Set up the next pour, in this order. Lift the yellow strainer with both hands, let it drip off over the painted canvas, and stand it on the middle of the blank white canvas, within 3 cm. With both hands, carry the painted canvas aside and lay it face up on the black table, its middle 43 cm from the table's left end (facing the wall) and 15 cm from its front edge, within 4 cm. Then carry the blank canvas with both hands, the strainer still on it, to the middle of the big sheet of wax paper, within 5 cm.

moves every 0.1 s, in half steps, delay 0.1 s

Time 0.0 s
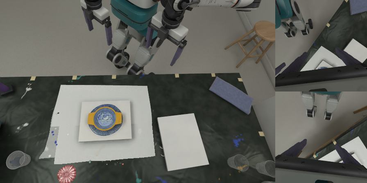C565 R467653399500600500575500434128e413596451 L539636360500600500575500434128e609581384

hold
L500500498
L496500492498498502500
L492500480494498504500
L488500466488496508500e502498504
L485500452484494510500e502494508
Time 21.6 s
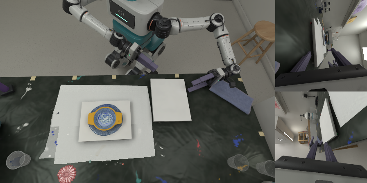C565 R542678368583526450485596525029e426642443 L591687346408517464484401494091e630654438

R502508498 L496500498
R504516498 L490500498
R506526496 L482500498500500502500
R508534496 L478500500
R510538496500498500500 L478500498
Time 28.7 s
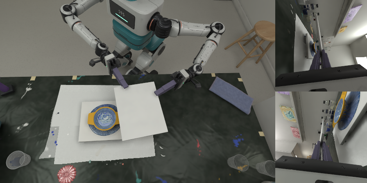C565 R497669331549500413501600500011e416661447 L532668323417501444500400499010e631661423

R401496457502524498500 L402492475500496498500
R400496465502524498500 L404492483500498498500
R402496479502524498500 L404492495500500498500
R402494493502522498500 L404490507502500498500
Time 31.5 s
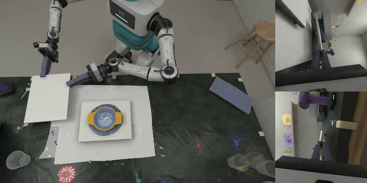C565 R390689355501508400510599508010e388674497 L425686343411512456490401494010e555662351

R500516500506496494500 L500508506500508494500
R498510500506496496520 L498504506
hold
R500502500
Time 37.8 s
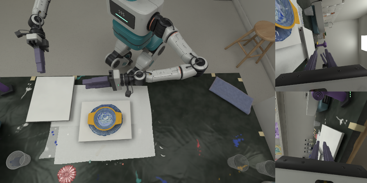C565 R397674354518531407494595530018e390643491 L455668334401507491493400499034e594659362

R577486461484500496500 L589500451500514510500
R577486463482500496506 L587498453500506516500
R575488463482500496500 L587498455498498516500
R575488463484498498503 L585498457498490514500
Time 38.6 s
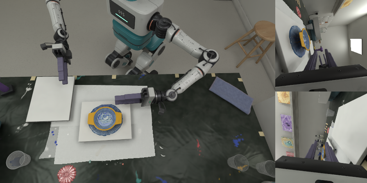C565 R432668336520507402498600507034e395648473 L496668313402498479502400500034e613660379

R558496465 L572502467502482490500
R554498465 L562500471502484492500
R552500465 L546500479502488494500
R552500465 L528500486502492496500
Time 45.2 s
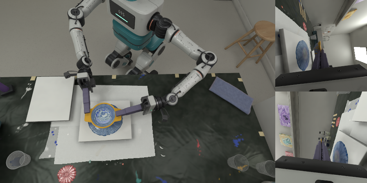C565 R459669301518500402500600500002e428661439 L491669299405499470501400500002e608661373

hold
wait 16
R494500502 L494502502
R486500504500500498500 L488502506500498496500
R478502508502502496500 L478500512500494494500
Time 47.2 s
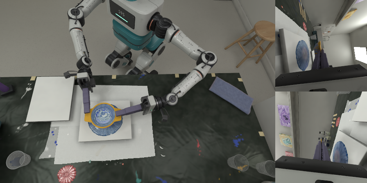C565 R458669301518500402500600500002e427661440 L490669300405499470501400500002e608661373

R468502510502502496500 L470500518500492492500
R458502509502504496500 L458500523502490492500
R448502509502508494500 L450502527502488492500
R442502513 L442502533500486494500
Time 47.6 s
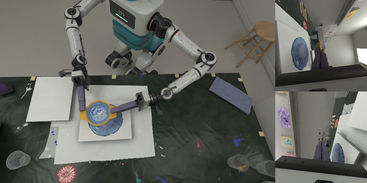C565 R451670304519501402504600502002e421663444 L483668304407503464497400498003e606661371

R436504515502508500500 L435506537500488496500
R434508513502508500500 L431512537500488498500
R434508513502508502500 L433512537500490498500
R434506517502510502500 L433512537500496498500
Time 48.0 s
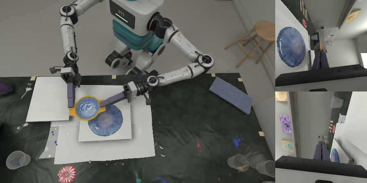C565 R437670308517502401505600503002e413665449 L469668311412504453497400498003e599662365

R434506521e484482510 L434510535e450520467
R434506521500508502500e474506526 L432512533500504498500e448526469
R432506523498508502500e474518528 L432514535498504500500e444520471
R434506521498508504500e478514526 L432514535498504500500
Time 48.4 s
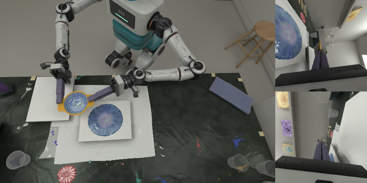C565 R423671314514502401504600503002e406668456 L455670318413504451497400497002e587667358

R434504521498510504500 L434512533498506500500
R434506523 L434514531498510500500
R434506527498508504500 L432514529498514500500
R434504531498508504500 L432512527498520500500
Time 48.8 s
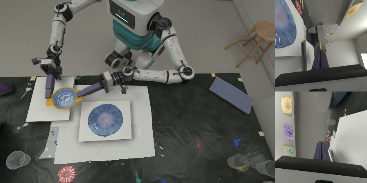C565 R406673321509501400501600501002e401673464 L439672324411500453500400499002e574671354

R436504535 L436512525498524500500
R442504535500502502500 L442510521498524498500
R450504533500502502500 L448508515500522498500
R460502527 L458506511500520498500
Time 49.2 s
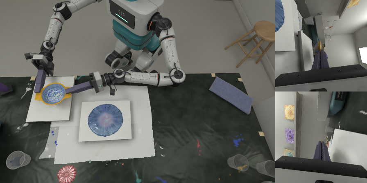C565 R395673328505500400500600500002e397676471 L427673328406499465501400500002e564673353

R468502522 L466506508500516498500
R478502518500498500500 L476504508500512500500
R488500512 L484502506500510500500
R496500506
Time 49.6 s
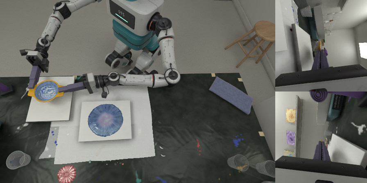C565 R388674332503500400499600500002e396678474 L420674330404499473501400500002e560674352

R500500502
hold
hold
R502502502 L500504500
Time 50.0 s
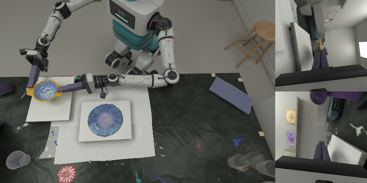C565 R387674332503500400499600500002e396678474 L419674330404500474501400500002e560674352

R502504502 L500506500500504498500
R502508502502496500500 L500512500
R502512500 L502516500
R502518500502496500500 L502520500500504496500
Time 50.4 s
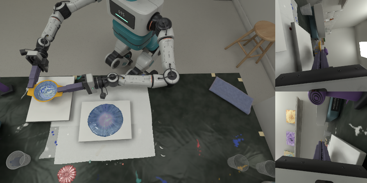C565 R387676332503501400500600501002e396679474 L419676330403500474500400499002e560676352

R502520502 L500522502
R502520502502498500500 L500524502
R502520500504496502500 L500524502500502496500
R502518500 L500522502
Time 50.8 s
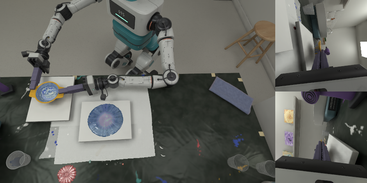C565 R387681332503502400500600502002e397682474 L419680330403501474499400499002e559678353

R502516502 L500520502
R502510500502498500500 L502516500498504496500
R502506500502498500532 L500510500498504496532
hold
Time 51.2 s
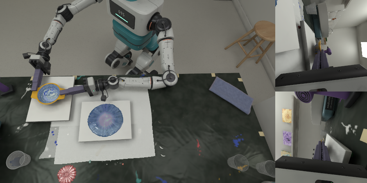C565 R387684332503503400500600503002e398683474 L419683330403502474499400498002e559680353

L500506502
hold
hold
hold
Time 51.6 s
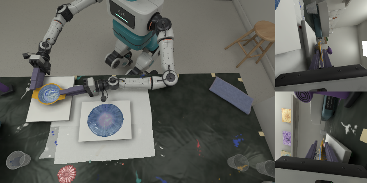C565 R387683332504503400500600503034e398683474 L419684330403503475497400499034e559679353

hold
hold
R500500508 L508498502
R500500518 L516498504
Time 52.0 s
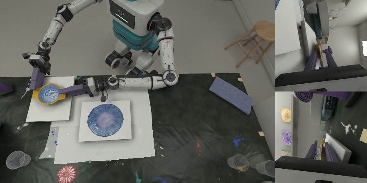C565 R387684333505503400500600503034e397683474 L420684330403503476497400499034e560679353

R498498532 L528498508
R497498544 L538496511
R499496554 L548490511
R499492558 L556482511
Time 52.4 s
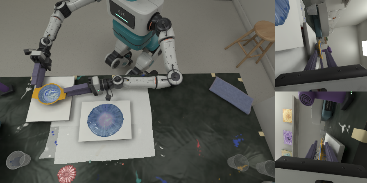C565 R387683342504504400500600504034e392681484 L428682332403503475497400499034e568678354

R503478556 L562474509
R513468548 L566468505500504500500
R528458534502498502500 L574470501500510498500
R542458521506496502500 L580474495502514498504
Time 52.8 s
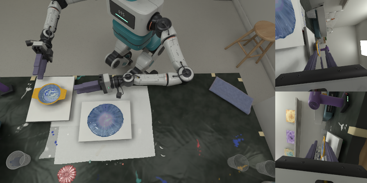C565 R391675353505504400499600504034e387670495 L445676333402504480496400499034e583671357

R558464505510496500500 L588484491502520498500
R572478495514494500500 L594494485500522498517
R584492485518492502500 L598500481500518500500
R590504481520492502500 L598502479500510502514
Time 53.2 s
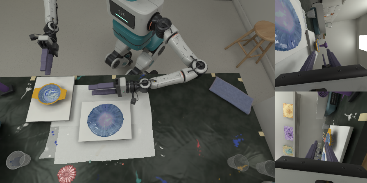C565 R405671352509513401498599513034e389646491 L463674330400505492495400499051e599666366

R594506479520494502500 L598500475500500506500
R594506479522492504497 L598498471500492506513
R592506477522492504500 L598500469500486500500
R588508477520494502500 L598502469500482496508
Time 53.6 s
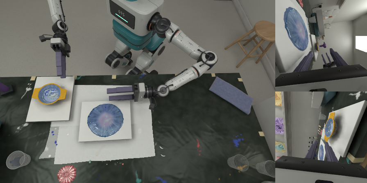C565 R426673347514529405495596528034e401625479 L485674324401503487497400499077e611659377

R580510473516494502500 L598502469500482494500
R568510467510494502481 L594504471502480492500
R553514461506498500500 L584508475502478490500
R541518457504500500494 L572512479502478492500
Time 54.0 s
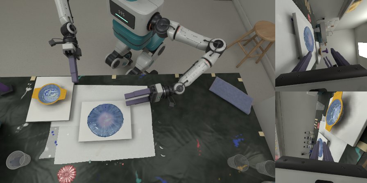C565 R441675340517537409493593536015e413618467 L506675318404508472492400498085e620650390

R535520452 L550520485502480494500
R531522452500500500492 L530528488502482496500
R529520450 L512532494502486498500
R529520450 L502532496500492498500
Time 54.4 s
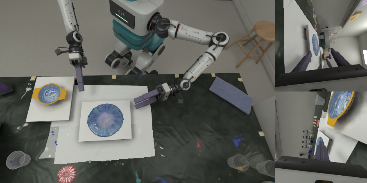C565 R448680329517538409493593537000e421622456 L513681315409512459490401495085e623649396

R527518456 L496526500
R522514464 L496516500
R514510476 L498508500
R508506484
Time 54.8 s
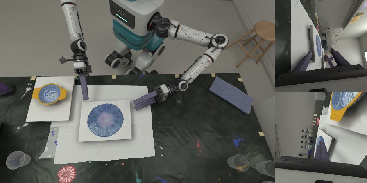C565 R453683321517538409493593537000e427626449 L513685315410512458489401495085e623652395

R504504492
hold
hold
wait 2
L498504498
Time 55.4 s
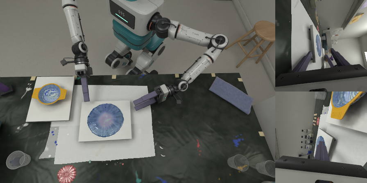C565 R453684320517538409493593537000e427627448 L513685315410512458489401495085e623652395

L498508498
L498508498
L498508498
L498508498
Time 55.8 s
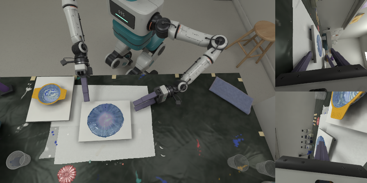C565 R453683320517538409493593537000e427627448 L513686315410512458489401495085e622652394

L500508500
L500510502
L500510500
L500500500
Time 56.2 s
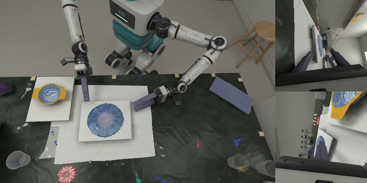C565 R453683320517538409493593537000e427627448 L512687315410512458489401495084e622653393

hold
hold
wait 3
R500508500 L500498500
R500518498 L500496500
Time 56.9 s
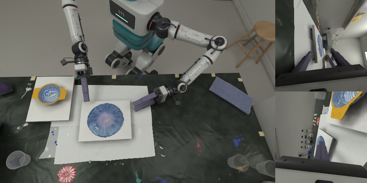C565 R453684320517538409493593537000e427627448 L512687315410512458489401495085e622653393

R500526498 L500498500500498500500
R500530498
R500526498
R500516500
